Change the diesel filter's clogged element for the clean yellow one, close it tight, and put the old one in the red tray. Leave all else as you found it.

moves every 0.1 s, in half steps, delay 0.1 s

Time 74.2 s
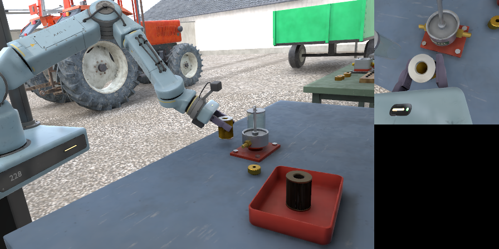C517 R522561446580555475470500405043e433478495

R517400485500506500500e475426467
R521402479500506500500e480432461
R523412475500506500500e488444457
R529438473500506500500
R533466469
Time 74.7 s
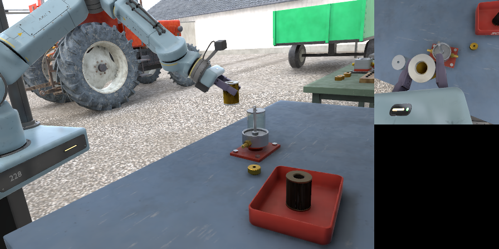C517 R527535441578555471466500406043e427459485

R542492462500504500500
R546510456
R540518464500502498500
R527516473500502498500
R513510489
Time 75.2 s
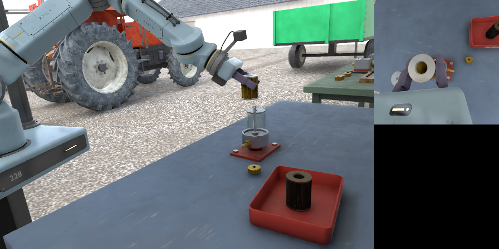C517 R538532430577555468462500407043e435460475

hold
hold
hold
R498518500
R498538500
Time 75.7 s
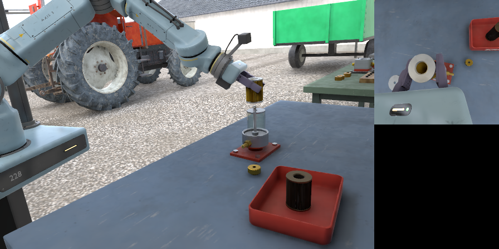C517 R539534429577555468462500408043e437462474

R500560502
R500572502
R500566500e521548513
R500552498
R498536498
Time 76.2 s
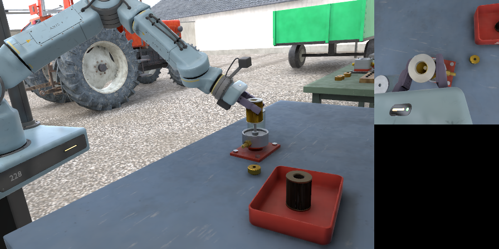C517 R539549429577555468462500408043e442473478

R498526500
R500520500
R500516500
R500510500
R500504500
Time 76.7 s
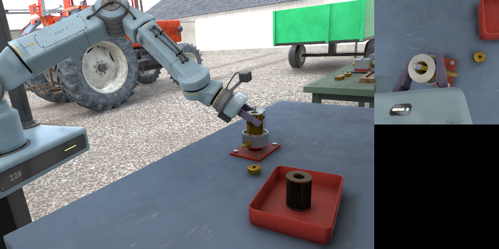C517 R539557429577555468462500408043e444479480

hold
hold
R500502500500500500517
hold
hold
R500500500
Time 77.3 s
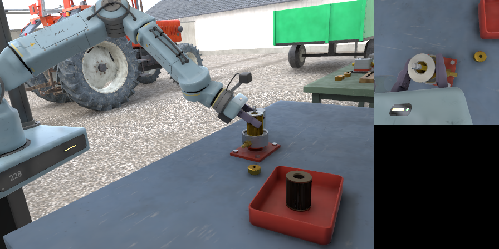C517 R539557429577555468462500408050e444479479

hold
hold
R492496502
R480486503
R464474508
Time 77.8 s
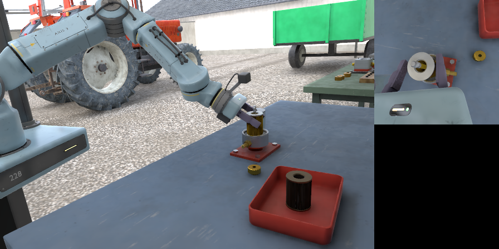C517 R538556429577555468462500408060e444479480

R449464516
R449466526
R459472532500498500500
R476486547500494500500e469482527
R495500568498490500500e475500531
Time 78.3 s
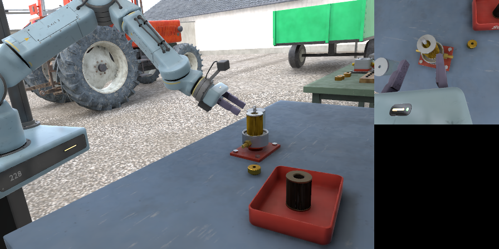C517 R526548436578555469463500407060e434470487

R510514589498486498512e480518539
R520522597500484498500
R524526595500484498500
R524526591498484498500
R521522577500486498500
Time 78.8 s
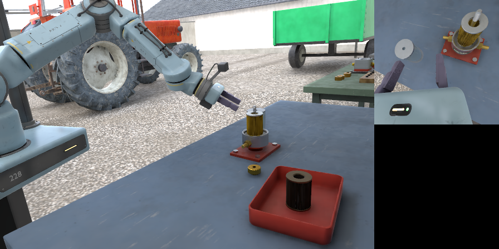C517 R530553460582553480476500403072e430474496

R514512553500492500500
R509506530500494500500
R503504514
hold
hold
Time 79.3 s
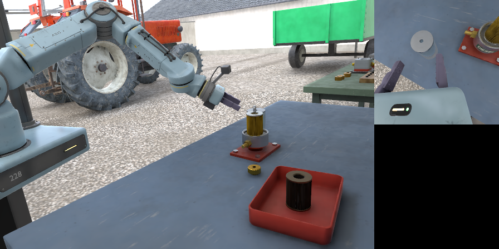C517 R533556471584553485483500402072e428480501

hold
R510508496
R524516495
R540526494
R550532492
R554536492
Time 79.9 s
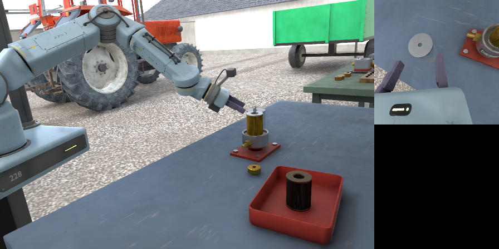C517 R538559470584553485483500402072e432484499

R552534494500500500495
R538524496
R524516499500500500491
R514506503
hold
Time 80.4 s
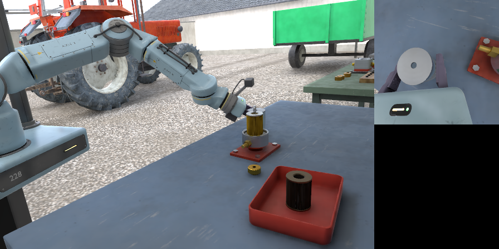C517 R550567468583553485482500402063e441495493

R500500500
R500500500500500500490
hold
hold
hold
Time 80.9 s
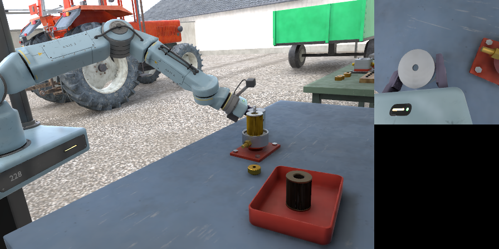C517 R551567469583553485482500402058e441495493

R500496500500500498493
R498482500500500498504
R498464500500500500500
R498438492500502500500
R497418484500506500500
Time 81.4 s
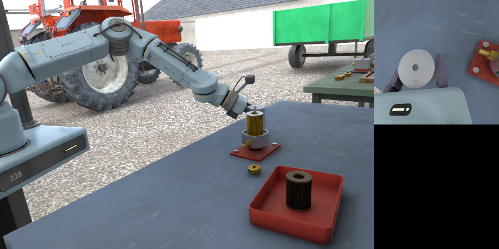C517 R550563468584552485482500402058e440492493

R491406474502508500500
R489404466502510500500
R488408457500510500500
R486416451500510502500
R483432441500510502500
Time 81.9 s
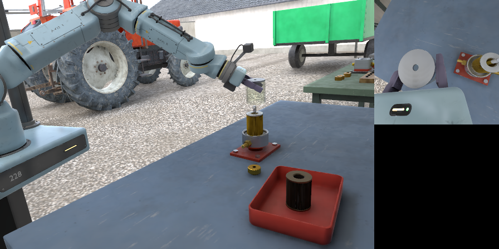C517 R548539461583552479475500403058e436473487

R481452433500510500500
R481478427500510500500
R479496419500510500500
R478510415500508500500e509490472
R479516419500508500500e511492470
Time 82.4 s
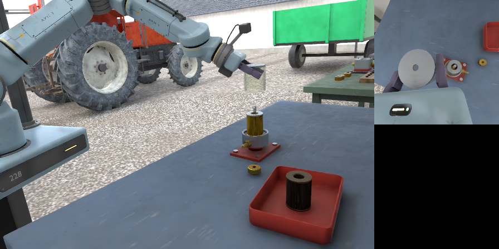C517 R543528442580553471466500406058e434462479

R485514439500506500500e511498478
R490512462500504500500e507500486
R493506482e504502494
Re500500498
hold
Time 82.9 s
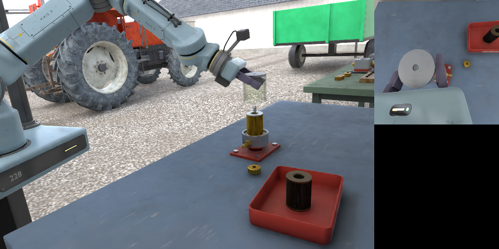C517 R539531427578553468462500408058e436461474

hold
R500518500
R500538500
R500560500
R498572500e523552519
